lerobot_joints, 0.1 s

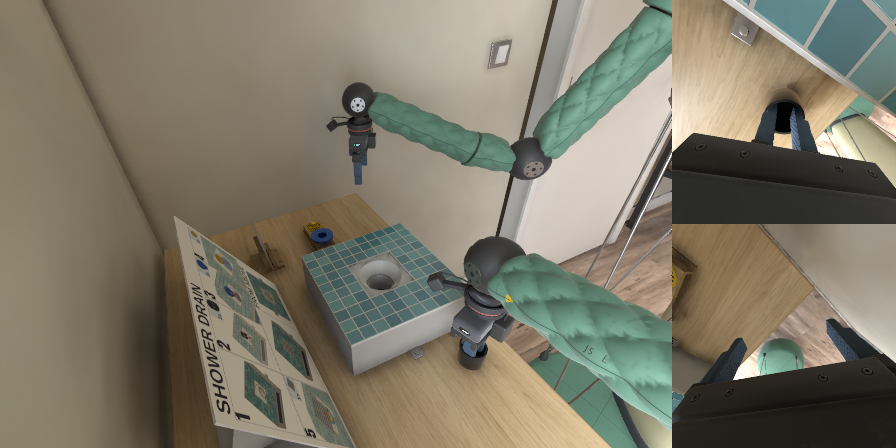R joints 25 3 -5 91 5 -116 6, 807 -221 121, 0 0 -100, 0 -100 0, 110. L joints 32 59 -67 119 51 -78 21, 534 296 32, 0 -1 -100, -60 -80 1, 20. Torso joints 930. Base. Camera 666 715 611, 20 -79 -58, -98 -19 -7
{"right_j1.pos": 25.5, "right_j2.pos": 2.9, "right_j3.pos": -5.1, "right_j4.pos": 91.0, "right_j5.pos": 5.3, "right_j6.pos": -115.8, "right_j7.pos": 5.7, "right_grip.pos": 100, "left_j1.pos": 31.5, "left_j2.pos": 59.2, "left_j3.pos": -66.9, "left_j4.pos": 119.1, "left_j5.pos": 51.4, "left_j6.pos": -78.1, "left_j7.pos": 20.7, "left_grip.pos": 18, "t1.pos": 930.1, "forward.pos": 0.0, "left.pos": 0.0, "turn_left.pos": 0.0}

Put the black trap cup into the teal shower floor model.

{"right_j1.pos": 25.5, "right_j2.pos": 2.9, "right_j3.pos": -5.1, "right_j4.pos": 91.0, "right_j5.pos": 5.3, "right_j6.pos": -115.8, "right_j7.pos": 5.7, "right_grip.pos": 100, "left_j1.pos": 31.7, "left_j2.pos": 59.4, "left_j3.pos": -66.7, "left_j4.pos": 119.5, "left_j5.pos": 51.7, "left_j6.pos": -78.3, "left_j7.pos": 20.7, "left_grip.pos": 23, "t1.pos": 930.1, "forward.pos": 0.0, "left.pos": 0.1, "turn_left.pos": 0.0}
